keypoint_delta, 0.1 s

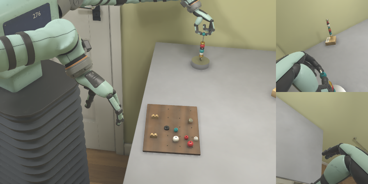R -81 566 682, 0 100 0, 84 0 -55, 81, tips 13 -10 103, 18 89 104, 3 90 105. L 284 726 1382, -7 91 -42, -98 1 18, 5, tips 15 -26 90, 15 -50 92, 5 -37 56. Base. Camera 875, 0 60 80, 100 0 0

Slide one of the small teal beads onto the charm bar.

R500500500500500500500500500 L500523500505500499496500501t500497499i500503499m500500500 B500500500
